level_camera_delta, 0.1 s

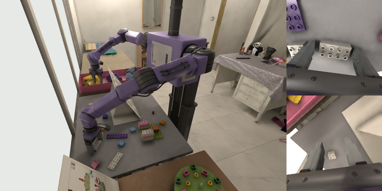R -373 514 1042, 0 100 0, 99 0 -11, 47. L -265 647 523, 0 100 0, -22 0 -97, 83. Base. Camera 667, 0 53 85, 100 0 0

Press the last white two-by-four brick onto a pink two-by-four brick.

R500500500 L500500500500500500500 B500500500
